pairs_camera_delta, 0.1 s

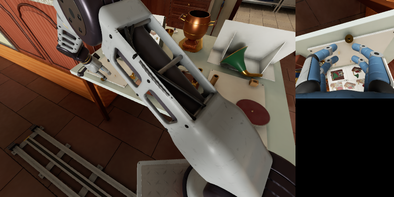R -261 -149 746, 21 26 94, -77 -55 33, 36, tips 19 -26 147, 18 26 146, -18 26 146, -18 -26 147. Base. Head -3 53. Camera 554, 0 -61 -79

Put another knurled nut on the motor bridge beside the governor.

position x=-14 y=+3 z=+5 rotation rx=-0.5 ry=-3.6 rz=-10.5 grip=+1 thumb thumb_x=+0 thumb_y=+0 thumb_z=+0 index index_x=+0 index_y=+0 index_z=+0 middle middle_x=+0 middle_y=+0 middle_z=+0 ring ring_x=+0 ring_y=+0 ring_z=+0 | base forward=+0 left=+0 turn_left=+0.0
